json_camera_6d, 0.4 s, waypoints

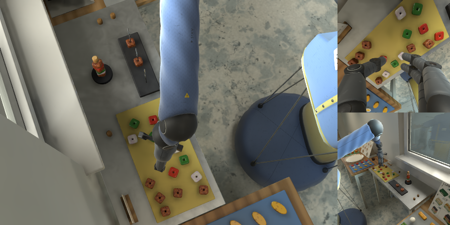R -6 127 1229, 0 27 96, 35 -90 25, 39, tips 0 -32 177, 15 30 178, -15 30 178. Base. Camera 1342, 0 -28 -96
{"arm": {"position": [-0.006, 0.127, 1.229], "rotation": [-0.938, -0.335, 0.091, 0.348, -0.903, 0.253], "gripper": 0.039, "thumb": [0.000, -0.032, 0.177], "index": [0.015, 0.030, 0.178], "middle": [-0.015, 0.030, 0.178]}, "base": [0.000, 0.000, 0.000]}

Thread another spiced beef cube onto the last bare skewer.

{"arm": {"position": [0.032, 0.268, 1.255], "rotation": [-0.997, -0.072, 0.012, 0.073, -0.956, 0.283], "gripper": 0.039, "thumb": [0.000, -0.032, 0.176], "index": [0.015, 0.030, 0.178], "middle": [-0.015, 0.030, 0.178]}, "base": [0.000, 0.000, 0.000]}
